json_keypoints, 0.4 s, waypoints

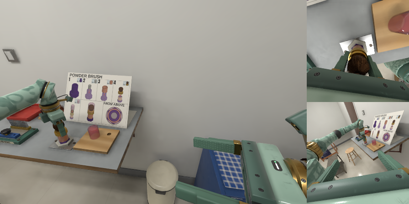R 342 13 1141, 12 97 -21, 98 -15 -14, 110. L 483 600 928, -2 1 -100, -31 -95 0, 48. Base. Camera 177 30 1341, 83 29 -48, 33 -94 0
{"right": {"points": [328.2, -103.4, 1166.3, 278.7, 22.7, 1149.7, 406.0, 3.2, 1131.6]}, "left": {"points": [485.3, 599.4, 1047.6, 472.8, 567.9, 927.5, 493.8, 633.0, 927.7]}, "base": [0.0, 0.0, 0.000]}

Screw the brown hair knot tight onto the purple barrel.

{"right": {"points": [327.9, -103.4, 1166.4, 278.5, 22.7, 1149.8, 405.8, 3.2, 1131.7]}, "left": {"points": [484.7, 600.1, 1047.6, 456.6, 589.7, 927.7, 510.5, 612.7, 927.4]}, "base": [0.1, -0.1, 0.000]}
